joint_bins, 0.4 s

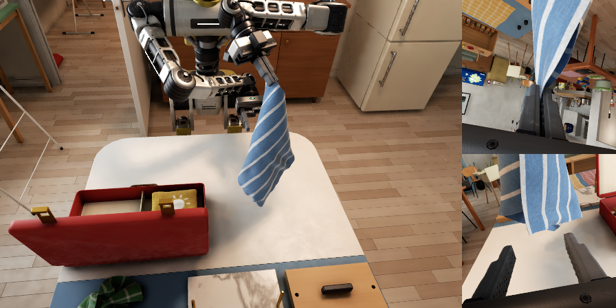R joints 65 -20 -117 95 -3 -114 113, 356 151 192, 97 7 -23, 7 -100 0, 60. L joints 108 25 -86 111 52 -115 -80, 502 135 454, 74 42 -53, -50 87 0, 2. Torso joints 473. Base. Camera 1170 -54 841, -72 10 -68, 11 99 3

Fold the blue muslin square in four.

99 128 150 103 95 133 100 132 128 128 128 128 128 128 128 7 128 128 128 128
